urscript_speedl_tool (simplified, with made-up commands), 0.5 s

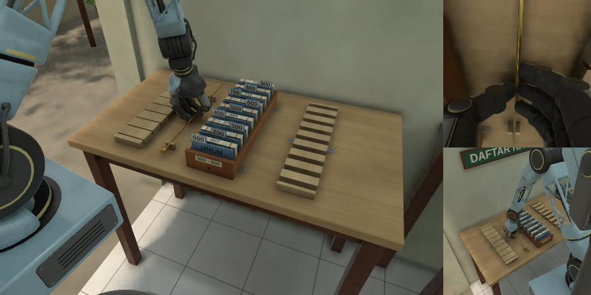R -103 580 880, 10 97 22, -91 0 41, 1, tips 0 -14 175, 30 8 177, 0 10 177, -30 8 177. Base. Camera 613, -1 64 77, 100 2 0

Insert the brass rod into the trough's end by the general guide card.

speedl(in_tool([-0.015, 0.000, -0.059, 0.00, 0.00, 0.00]), a=5)
rq_move(255)
set_thumb([0.000, 0.000, 0.000])
set_index([0.000, 0.000, 0.000])
set_middle([0.000, 0.000, 0.000])
set_ring([0.000, 0.000, 0.000])
set_base([0.000, 0.000, 0.000])
